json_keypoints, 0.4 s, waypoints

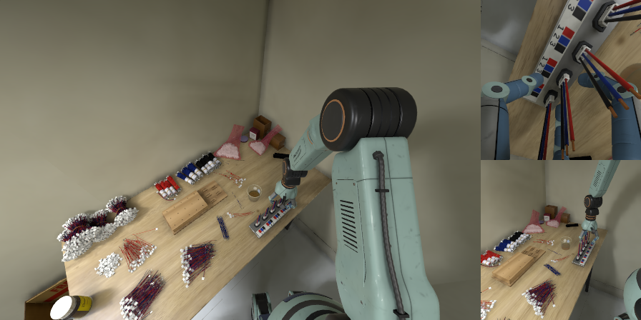R 426 -4 57, 0 0 -100, 79 61 0, 53, tips 0 -35 147, 30 17 146, -30 17 147. Base. Camera 48 207 796, 66 -3 -76, -5 -100 0
{"arm": {"points": [426.3, -4.7, 177.0, 397.2, -26.7, 57.0, 455.4, 17.8, 57.0], "thumb": [0.0, -34.9, 147.0], "index": [29.9, 17.3, 146.5], "middle": [-29.7, 17.4, 146.9]}, "base": [0.0, 0.0, 0.000]}

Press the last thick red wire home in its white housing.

{"arm": {"points": [448.0, -31.3, 170.2, 418.7, -53.4, 50.2, 477.0, -8.8, 50.2], "thumb": [0.0, -35.0, 146.9], "index": [30.0, 17.2, 146.4], "middle": [-29.8, 17.5, 146.8]}, "base": [0.1, -0.1, 0.000]}
